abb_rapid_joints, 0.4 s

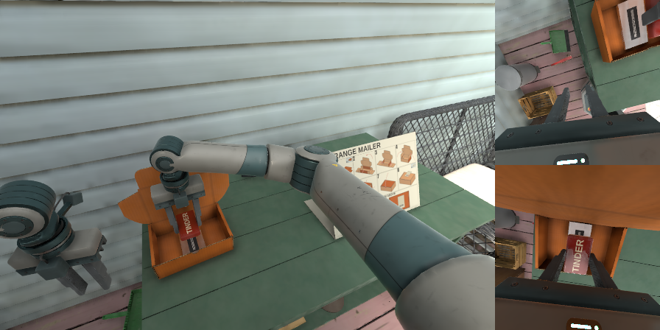R joints 77 7 -81 89 77 -97 70, 579 69 112, 0 0 -100, 19 -98 0, 57. L joints 107 56 -117 135 88 -75 77, 435 274 138, 0 0 -100, 0 -100 0, 40. Torso joints 711. Base. Camera 141 -17 651, 78 -18 -60, -22 -97 0
T_ROB_R: MoveAbsJ [77.4,6.9,-80.9,89.5,77.2,-97.2,69.8], vmax, fine, tool0;
T_ROB_R: g_MoveTo 57.1;
T_ROB_L: MoveAbsJ [107.1,56.4,-116.8,135.0,87.7,-74.7,77.0], vmax, fine, tool0;
T_ROB_L: g_MoveTo 40.1;
Set_torso [711.4];
Set_base [0.0,0.0,0.0];

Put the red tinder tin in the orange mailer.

T_ROB_R: MoveAbsJ [74.1,6.3,-83.0,85.6,73.7,-93.8,66.3], vmax, fine, tool0;
T_ROB_R: g_MoveTo 47.1;
Set_base [0.1,-0.1,0.0];
